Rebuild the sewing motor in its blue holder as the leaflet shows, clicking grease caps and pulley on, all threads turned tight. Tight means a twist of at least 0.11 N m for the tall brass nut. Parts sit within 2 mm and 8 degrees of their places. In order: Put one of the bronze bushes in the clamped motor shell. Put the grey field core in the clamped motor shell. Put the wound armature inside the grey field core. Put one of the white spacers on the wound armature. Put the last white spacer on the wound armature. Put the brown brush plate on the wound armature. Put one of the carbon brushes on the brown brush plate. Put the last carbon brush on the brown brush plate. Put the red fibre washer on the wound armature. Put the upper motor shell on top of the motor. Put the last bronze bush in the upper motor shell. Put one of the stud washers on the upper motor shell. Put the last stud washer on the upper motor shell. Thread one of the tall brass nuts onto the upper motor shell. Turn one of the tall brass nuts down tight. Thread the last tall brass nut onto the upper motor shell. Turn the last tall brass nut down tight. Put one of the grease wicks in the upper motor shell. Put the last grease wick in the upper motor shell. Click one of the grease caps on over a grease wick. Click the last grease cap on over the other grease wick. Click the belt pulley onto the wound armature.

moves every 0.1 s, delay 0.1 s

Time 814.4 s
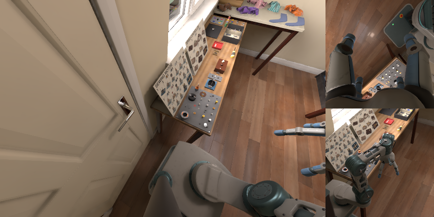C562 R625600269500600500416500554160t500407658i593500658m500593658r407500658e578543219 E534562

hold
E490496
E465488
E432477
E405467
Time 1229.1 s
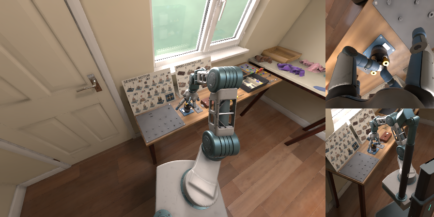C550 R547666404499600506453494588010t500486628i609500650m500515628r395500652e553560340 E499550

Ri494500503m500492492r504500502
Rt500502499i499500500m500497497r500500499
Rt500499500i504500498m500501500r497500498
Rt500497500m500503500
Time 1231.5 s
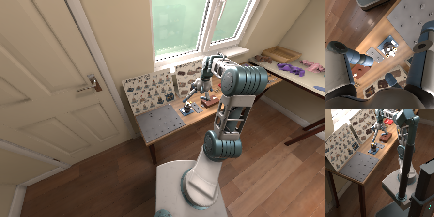C550 R561636396499600503454497588044t500468628i624500638m500531628r376500638e559552326 E499550

R518501489
R510506494498500500500
R504506498
hold
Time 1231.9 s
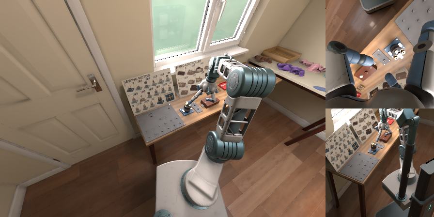C550 R568637392500600500453500589044t500468628i624500638m500531628r376500638e562551323 E499550

hold
hold
hold
hold
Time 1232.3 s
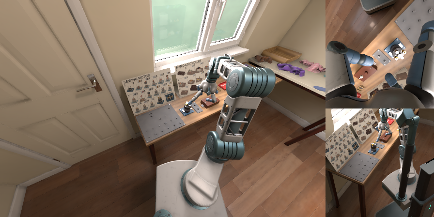C550 R568638392500600500453500589044t500468628i624500638m500531628r376500638e562551323 E499550

hold
hold
hold
hold
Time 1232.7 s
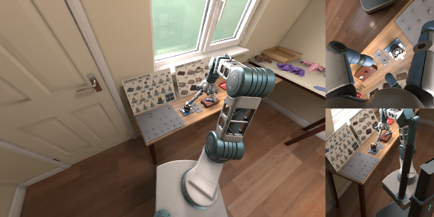C550 R568638392500600500453500588044t500468628i624500638m500531628r376500638e562551323 E499550

done
